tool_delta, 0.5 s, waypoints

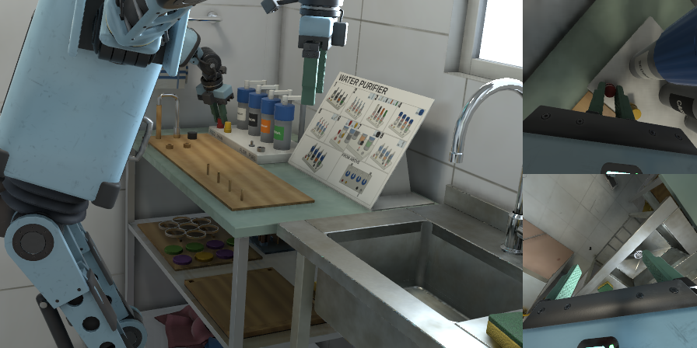R 96 191 1138, -1 100 0, 19 0 98, 110. L -103 482 2231, 22 93 31, 83 -1 -56, 18. Base. Camera 543, 2 28 96, 100 -6 0

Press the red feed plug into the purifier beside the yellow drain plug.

R500503499500500500500 L498499504501499500482
